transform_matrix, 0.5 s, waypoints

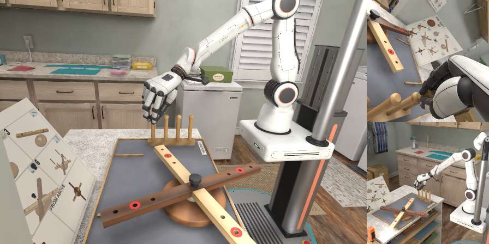R 634 77 123, 32 4 -95, 63 74 25, 4, tips 21 55 176, 33 78 178, 8 81 177, -14 57 86, -30 57 77. Camera 672 878 448, -17 -91 -39, -98 16 6
matrix: -0.705 0.631 0.324 0.634 0.677 0.735 0.040 0.077 -0.213 0.248 -0.945 0.123; gripper: 0.004; thumb: 0.021 0.055 0.176; index: 0.033 0.078 0.178; middle: 0.008 0.081 0.177; ring: -0.014 0.057 0.086; little: -0.030 0.057 0.077

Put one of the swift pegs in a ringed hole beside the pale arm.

matrix: -0.704 0.630 0.328 0.629 0.677 0.735 0.042 0.093 -0.215 0.251 -0.944 0.172; gripper: 0.000; thumb: 0.025 0.085 0.163; index: 0.030 0.063 0.172; middle: 0.008 0.066 0.170; ring: -0.015 0.059 0.080; little: -0.030 0.059 0.073
